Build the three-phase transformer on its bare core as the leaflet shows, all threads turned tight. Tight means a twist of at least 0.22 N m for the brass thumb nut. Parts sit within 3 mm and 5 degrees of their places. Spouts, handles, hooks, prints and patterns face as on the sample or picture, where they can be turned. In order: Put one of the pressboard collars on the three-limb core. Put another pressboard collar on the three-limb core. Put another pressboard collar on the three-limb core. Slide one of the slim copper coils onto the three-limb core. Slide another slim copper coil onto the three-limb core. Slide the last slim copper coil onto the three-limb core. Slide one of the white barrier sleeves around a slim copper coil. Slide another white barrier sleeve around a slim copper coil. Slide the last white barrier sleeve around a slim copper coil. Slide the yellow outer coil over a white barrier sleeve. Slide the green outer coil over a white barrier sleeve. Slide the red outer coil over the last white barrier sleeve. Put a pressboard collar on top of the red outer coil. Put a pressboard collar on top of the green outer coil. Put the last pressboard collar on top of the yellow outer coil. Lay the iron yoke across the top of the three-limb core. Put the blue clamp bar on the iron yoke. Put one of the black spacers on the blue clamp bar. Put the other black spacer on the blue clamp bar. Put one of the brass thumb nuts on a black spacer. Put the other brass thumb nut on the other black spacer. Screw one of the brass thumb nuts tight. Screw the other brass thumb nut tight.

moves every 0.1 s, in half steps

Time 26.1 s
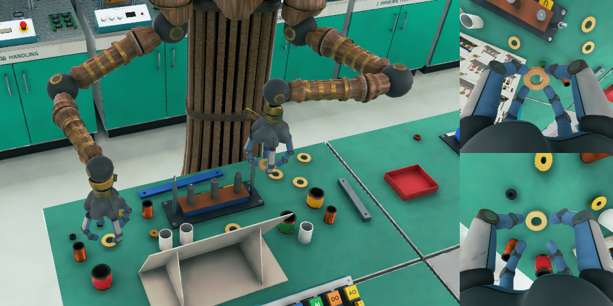C540 R411846558500600500561500421076t500452679i548500679m500548678r452500678e363766651 L541792593501600499499501600054t500537679i536500678m500462678r462500679e642724623

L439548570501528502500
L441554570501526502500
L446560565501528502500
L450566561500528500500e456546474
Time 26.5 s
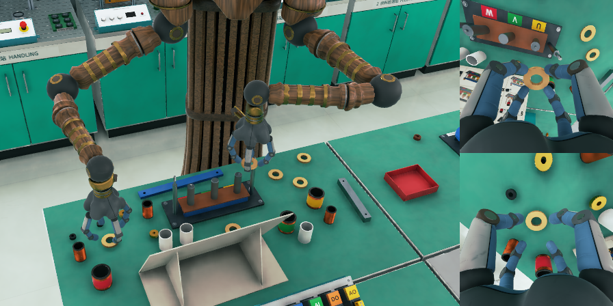C540 R411846558500600500561500421076t500452679i548500679m500548678r452500678e363766651 L529803606500600499517501598054t500536679i537500679m500462678r462500678e633730617

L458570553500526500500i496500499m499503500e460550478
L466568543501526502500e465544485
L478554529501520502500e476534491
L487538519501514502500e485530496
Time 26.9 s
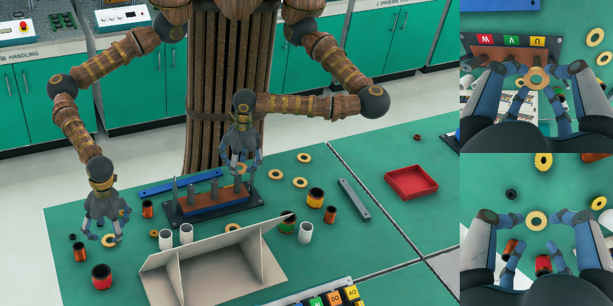C540 R411846558500600500561500421076t500452679i548500679m500548678r452500678e363766651 L521818615500600500536500593055t500536679i536500679m500462679r462500678e625739613

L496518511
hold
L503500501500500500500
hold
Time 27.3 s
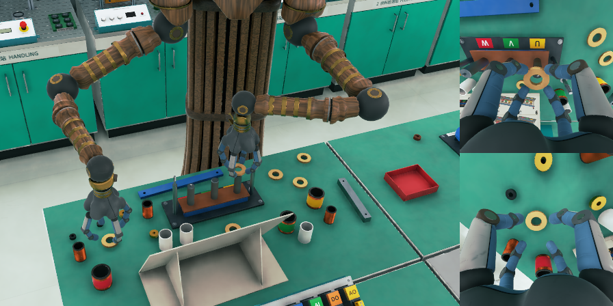C540 R411846558500600500561500421076t500452679i548500679m500548678r452500678e363766651 L520820616500600500538500592055t500536679i536500679m500462679r462500678e624741613

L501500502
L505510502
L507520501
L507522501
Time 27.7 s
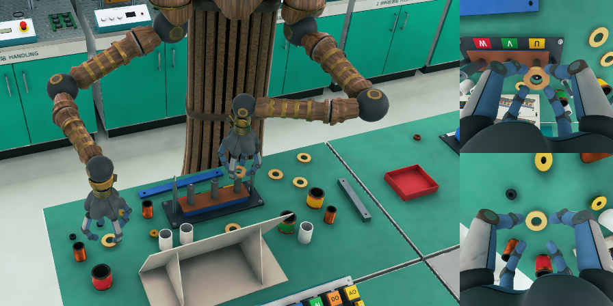C540 R411846558500600500561500421076t500452679i548500679m500548678r452500678e363766651 L521823616500600500538500592055t500536679i536500679m500462679r462500678e625742613

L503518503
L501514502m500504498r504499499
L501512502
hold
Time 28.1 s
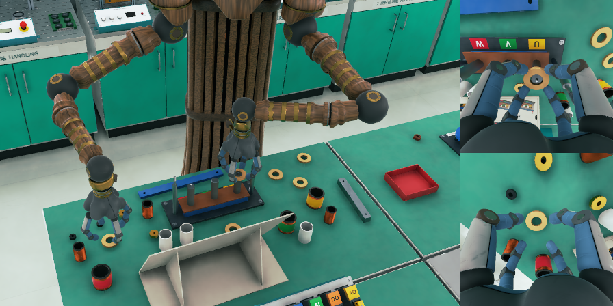C540 R411846558500600500561500421076t500452679i548500679m500548678r452500678e363766651 L521826615500600500538500592054t500536679i536500679m500462679r462500678e624744613

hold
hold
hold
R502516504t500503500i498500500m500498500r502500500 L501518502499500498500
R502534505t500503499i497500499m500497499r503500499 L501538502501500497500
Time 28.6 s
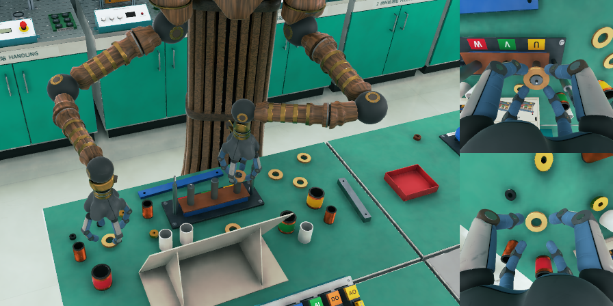C540 R411849559500600500561500421074t500453679i547500678m500547678r453500678e363767652 L521829616501600500538500592054t500536679i536500679m500462679r462499678e624745613

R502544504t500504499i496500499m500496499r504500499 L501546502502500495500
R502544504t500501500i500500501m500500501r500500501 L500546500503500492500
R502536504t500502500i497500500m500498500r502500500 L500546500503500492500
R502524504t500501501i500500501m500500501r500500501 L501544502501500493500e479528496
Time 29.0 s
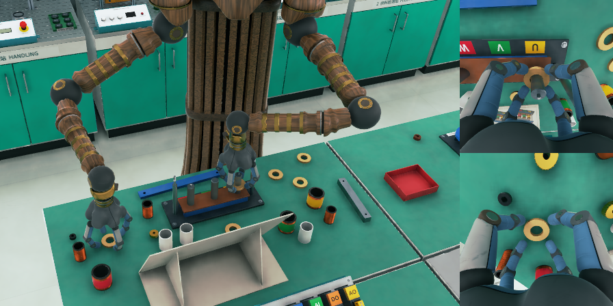C540 R411858559500600500561500421069t500456678i545500678m500545678r455500678e365772652 L521839615507600503538495592054t500537679i536500679m500462678r462500678e619749612

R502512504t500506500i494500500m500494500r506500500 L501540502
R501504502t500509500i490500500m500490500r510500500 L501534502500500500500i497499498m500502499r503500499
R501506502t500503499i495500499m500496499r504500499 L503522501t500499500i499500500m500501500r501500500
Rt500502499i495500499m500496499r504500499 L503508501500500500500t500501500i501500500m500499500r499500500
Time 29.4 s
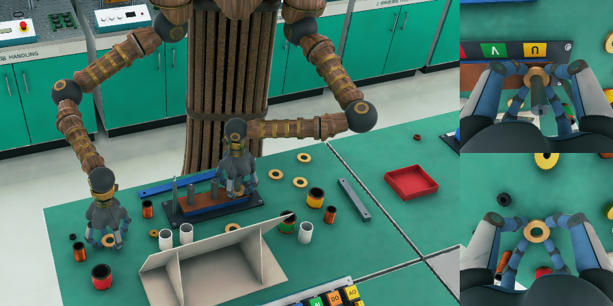C540 R411858559500600500561500421056t500462678i538500678m500538678r462500678e366773652 L521846615508600503538494592055t500537679i537500679m500462679r462500679e618754612

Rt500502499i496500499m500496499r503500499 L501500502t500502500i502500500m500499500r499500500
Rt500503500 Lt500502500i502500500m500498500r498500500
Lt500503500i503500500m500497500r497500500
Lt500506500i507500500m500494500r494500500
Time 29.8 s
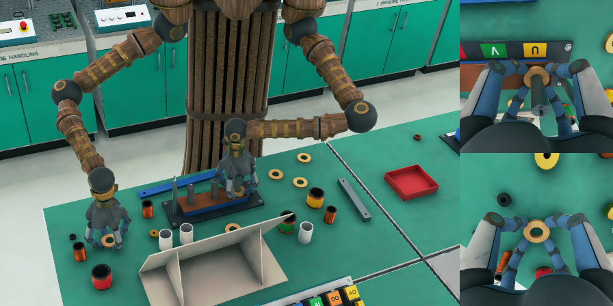C540 R411858559500600500561500421054t500463678i537500678m500537678r463500678e366773652 L521846616508600503538494592061t500540679i539500679m500459679r459500679e617754612

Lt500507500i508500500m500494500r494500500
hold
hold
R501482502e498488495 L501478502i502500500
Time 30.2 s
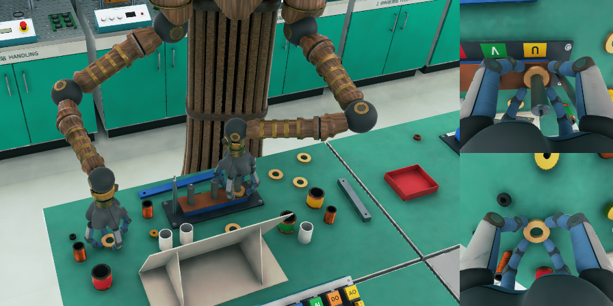C540 R411858559500600500561500421054t500463678i537500678m500537678r463500678e366773652 L521845616508600503538494592072t500546679i546500679m500454679r454500679e617754612

R501454502e492476492 L501452502499500503500i502500500
R501420502e488464492 L503424503496500511500i501500500
R504404505e488460492 L504404505495500513500
R504416505e492462491 L506392504496500511500i499500500
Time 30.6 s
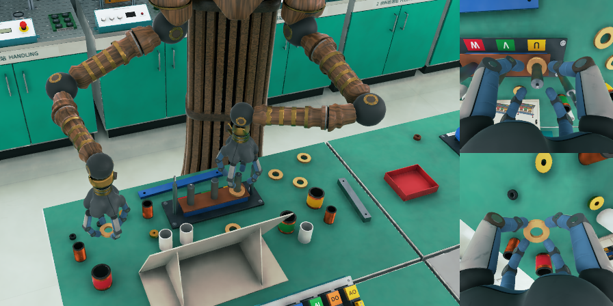C540 R411842559500600499561500421054t500463678i537500678m500537678r463500678e362766652 L521828616501600500538500592072t500546679i547500679m500454679r454500679e623747613

R503444501 L503390503
R500472500 L500394500
L498404501
L499426503e494462496
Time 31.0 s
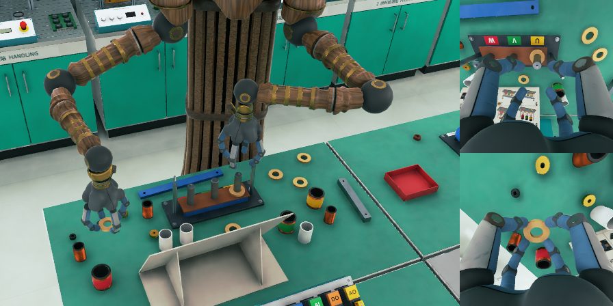C540 R411837559500600500561500421054t500463678i537500678m500537678r463500678e361762652 L521806615499600499538501592072t500546679i546500679m500454679r454500679e625733613

L501448502e495482498
L503474501e497492499
hold
L502502504
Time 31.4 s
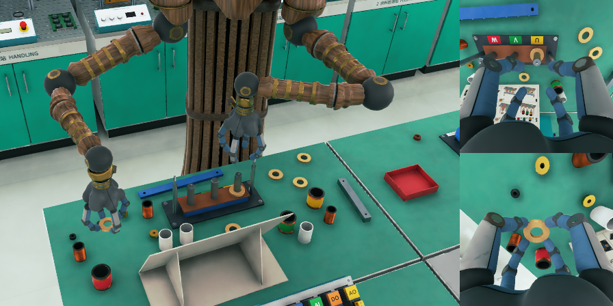C540 R411837559500600500561500421054t500463678i537500678m500537678r463500678e362762652 L521801615500600500538500592072t500546679i546500679m500454679r454500679e625730613

hold
hold
B496494504
B489484512
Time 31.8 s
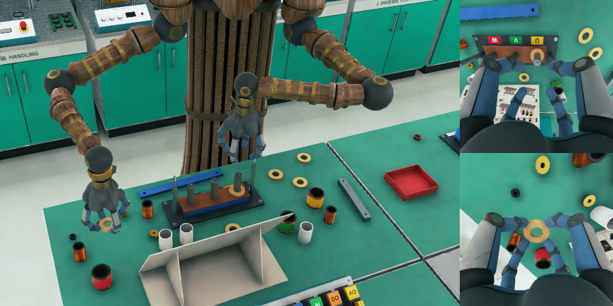C540 R411837559500600500562500422054t500463678i537500678m500537678r463500678e361762652 L521802616499600500537500593072t500546679i546500679m500454679r454500679e625730613

B481473521
L494496507499500498500 B474463527
B469455531
L497498503 B467451535
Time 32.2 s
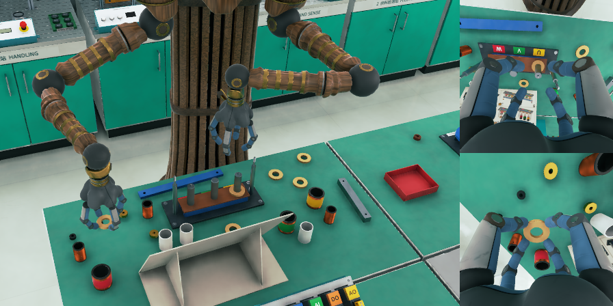C540 R408836562500600500568500427054t500463678i537500678m500537678r463500678e351762650 L512801628500600500529500596072t500546679i546500679m500454679r454500679e617730631

B466449537
B467450537
B469454534
B473460530
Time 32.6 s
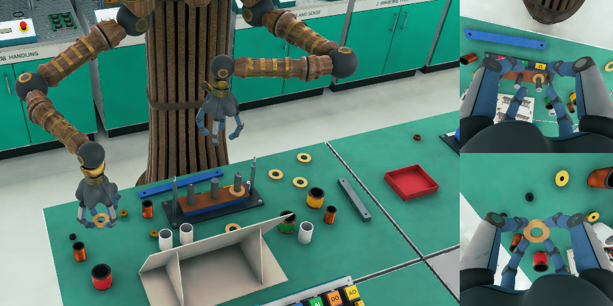C540 R404837563500600500575500434054t500463678i537500678m500537678r463500678e339762645 L502801640500600500520500598072t500546679i546500679m500454679r454500679e605730656

B478468524
B485479516
B493490508
hold
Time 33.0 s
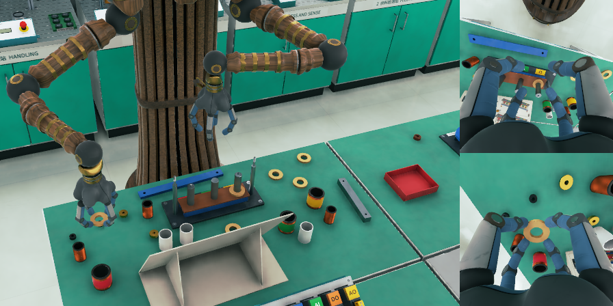C540 R403837564500600500579500438054t500463678i537500678m500537678r463500678e333762642 L496801646501600500515500599072t500546679i546500679m500454679r454500679e598730668

hold
hold
hold
hold
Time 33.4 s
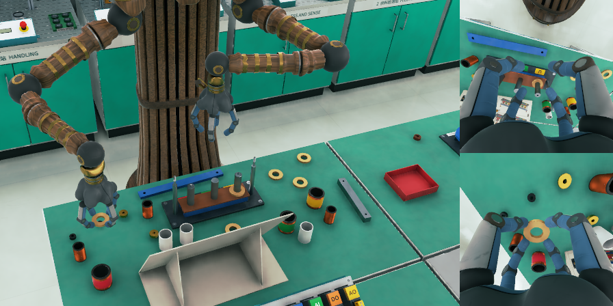C540 R404837564500600500579500438054t500463678i537500678m500537678r463500678e333762642 L497801645500600500515500599072t500546679i546500679m500454679r454500679e599730668

hold
hold
hold
hold
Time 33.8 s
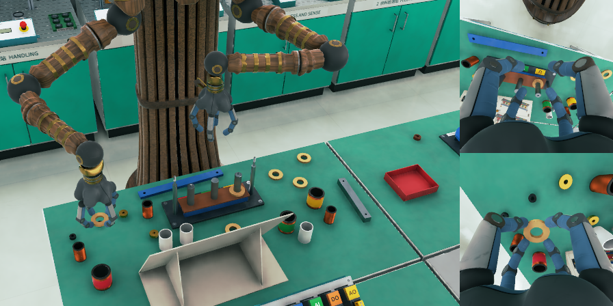C540 R403837564500600500579500438054t500463678i537500678m500537678r463500678e333762642 L497801645500600500515500599072t500546679i546500679m500454679r454500679e598730668

R515484509500496500500 L520506506
R531468517500492500500 L540514511t500498500i498500500m500502500r502500500
R553450527500490500500 L567524512t500496499i495500499m500504499r504500499
R569438533500492500500 L587532514500498500500t500498500i498500500m500502500r502500500
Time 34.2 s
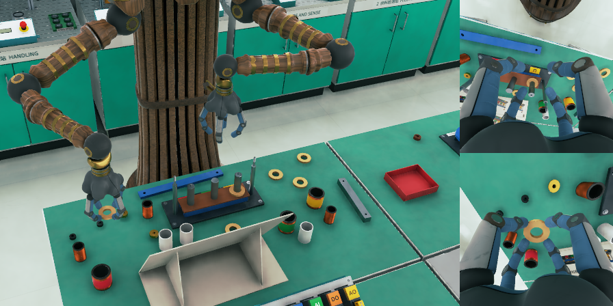C540 R411829568500600500582500443054t500463678i537500678m500537678r463500678e334760640 L507806647500600500514500599067t500543679i543500678m500456678r456500678e605732674

R578432538500492500500e526470465 L596538515t500497499i496500499m500504499r503500499
R580430539500492500500 L599540511t500501500i501500500m500500501r499500500
R580432539500494500500 L598542509
R582436538502494499500m501497499r502501500 L598542509i502500501e551522587
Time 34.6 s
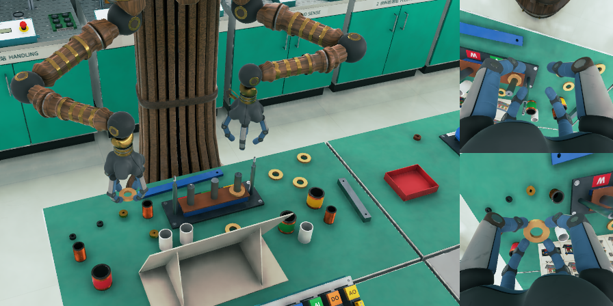C540 R429814576500600499585499447054t500463678i537500678m500537678r463500678e340754633 L528815649500600500514500599067t500544678i543500678m500457679r456500678e620735693

R586440541502494499500 L598544505m500499500
R588442542502494499500e554472454 L599546502
R591446543500492500500e560468452 L597548501499498498500
R591452543500492500500e562454453 L596548499
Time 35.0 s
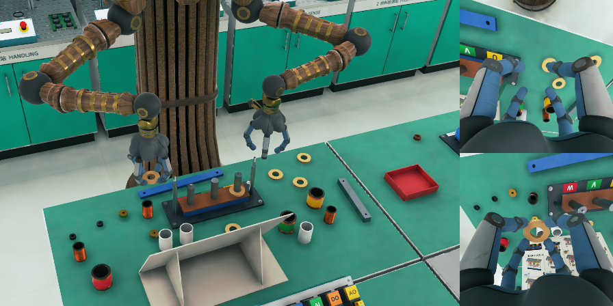C540 R446804584500600499587500451054t500463678i537500678m500537678r463501678e350748624 L547824649500600500513500599068t500544678i544500679m500456679r456500678e629739712

R594462544502492499500e567444453 L594550496
R594472544502492499500m500497499e568454457 L594550491
R588492542502492499500i497501499 L591554488
R578510538502494499500 L589552485
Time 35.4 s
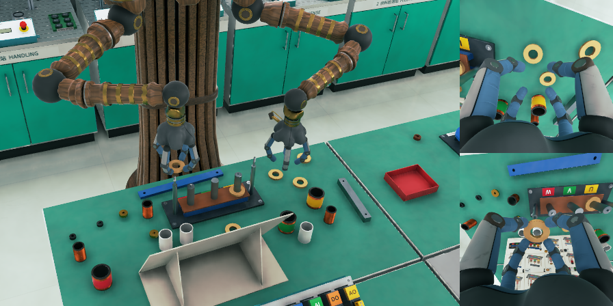C540 R468798594499600500590501456054t500463678i537500678m500537678r463501678e365739615 L571837647500600501513499599068t500544678i544500679m500456679r456500678e633743725

R562534532499494498500 L582552482
R548554525499492498500 L571548482
R533570516r502500499e533538494 L553538486497498499500
R520580511501494497500e518540501 L536524488
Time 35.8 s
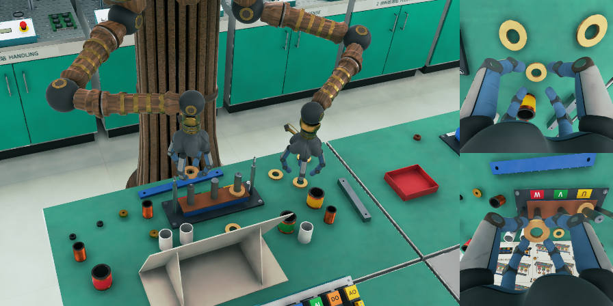C540 R478809598499600500592501460054t500464678i537500678m500537678r463501678e375745612 L584847643500600500513500599068t500544678i544500679m500456679r456500678e634746730

R508568508 L517510495
R502548504499498498500 L502502499
R498522501
hold
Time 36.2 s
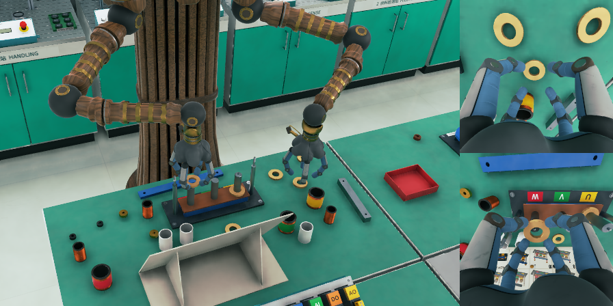C540 R480821599500600500593500462054t500464678i537500678m500537678r463500678e376751612 L587848642500600500512500599068t500544678i544500679m500456679r456500678e634746731

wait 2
Ri497500499
R496500502
R494500501 L496496500
Rt500502499
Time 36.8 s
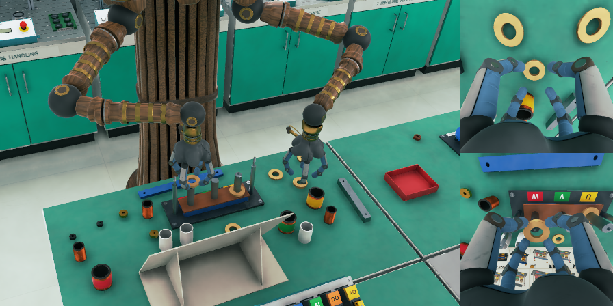C540 R479821599500600500593500462054t500464678i537500678m500537678r463500678e375751613 L586848642500600500512500599068t500544678i544500679m500456679r456500678e634746730

L496498502
hold
hold
R496508500
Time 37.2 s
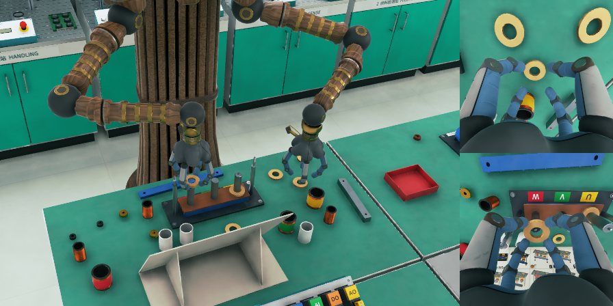C540 R479821599500600500593500462054t500464678i537500678m500537678r463500678e375751613 L586848642500600500512500599068t500544678i544500679m500456679r456500678e634746730

R494516496
R494518496
R497514499
R499512503
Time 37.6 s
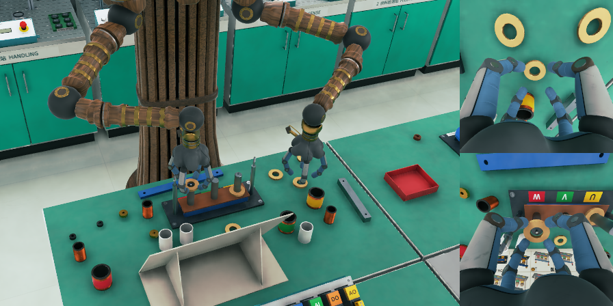C540 R479825598500600500592500462054t500464678i537500678m500537678r463500678e375753613 L586848642500600500512500599068t500544678i544500679m500456679r456500678e634746730

R499510503
hold
hold
R496500502
